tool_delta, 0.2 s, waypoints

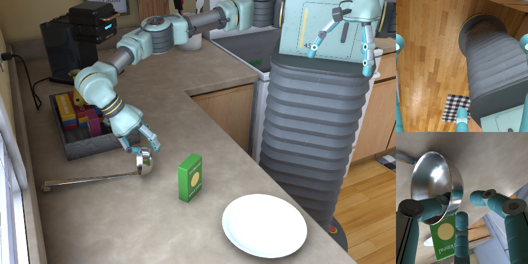R -132 594 838, 55 84 4, 76 -51 41, 22, tips 0 -17 147, 18 10 147, -18 10 147. L 357 316 822, 0 100 0, -94 0 33, 142, tips 0 82 147, 71 -41 147, -71 -41 147. Camera 669, 0 54 84, 100 0 0

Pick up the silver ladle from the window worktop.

R500500499500500500491t500504500i495497500m505497500 L501500500500500500500
